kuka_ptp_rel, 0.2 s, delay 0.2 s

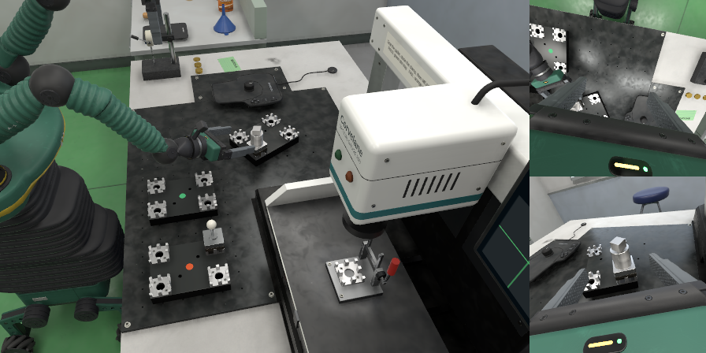R joints 0 52 3 93 135 40 24, 746 -57 949, 80 49 -34, 52 -85 0, 110. L joints -7 36 2 30 -1 113 8, 541 133 1231, 0 0 -100, 0 100 0, 110. Torso joints 608. Base. Camera 677 -1042 1775, 11 70 -71, 99 -15 1

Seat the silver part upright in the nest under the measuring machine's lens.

R: PTP_REL {A1 -0.23, A2 1.63, A3 0.33, A4 -3.02, A5 -0.74, A6 -1.35, A7 1.12}
R: GRIP(95.0)
L: PTP_REL {A1 0.02, A2 0.18, A3 0.00, A4 -0.28, A5 0.01, A6 0.12, A7 -0.03}
